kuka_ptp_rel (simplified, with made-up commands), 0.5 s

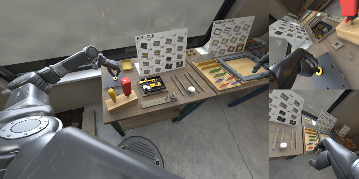R joints 89 63 -61 100 70 -85 33, 529 -345 282, -2 -2 -100, 100 0 -2, 14, tips 15 26 124, 16 67 125, 6 43 74, -10 40 66, -21 39 60. L joints 54 65 -52 88 99 -62 -45, 494 350 69, 0 0 -100, -56 83 0, 3, tips 15 -38 125, 24 -55 126, 6 -56 126, -10 -40 66, -21 -39 60. Torso joints 260. Base. Head 21 51. Camera 96 27 559, 54 23 -81, 36 -93 -2

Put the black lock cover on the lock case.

R: GRIP(14.2)
L: PTP_REL {A1 -0.26, A2 -1.92, A3 0.49, A4 -5.40, A5 2.65, A6 -2.70, A7 -8.35}
L: GRIP(45.1)
L: SET_thumb({thumb_x 0.0, thumb_y 15.8, thumb_z 0.1})
L: SET_index({index_x 0.1, index_y -17.4, index_z -0.1})
L: SET_middle({middle_x -0.1, middle_y -15.0, middle_z -0.1})
